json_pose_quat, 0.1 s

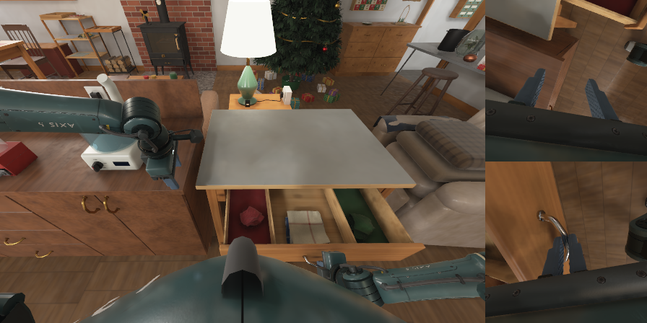R 275 -256 673, 43 -1 -90, -90 -1 -43, 9. L 438 188 942, 21 2 -98, -97 -10 -21, 62. Base. Head 0 45. Camera 110 0 1321, 71 0 -71, 0 -100 0
{"right": {"position": [0.275, -0.256, 0.673], "rotation": [0.152, -0.693, 0.687, -0.158], "gripper": 0.009}, "left": {"position": [0.438, 0.188, 0.942], "rotation": [0.080, -0.739, 0.665, -0.070], "gripper": 0.062}, "base": [0.000, 0.000, 0.000], "head": [-0.001, 0.786]}

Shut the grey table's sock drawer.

{"right": {"position": [0.289, -0.256, 0.672], "rotation": [0.161, -0.694, 0.682, -0.165], "gripper": 0.000}, "left": {"position": [0.439, 0.188, 0.941], "rotation": [0.079, -0.739, 0.665, -0.070]}}
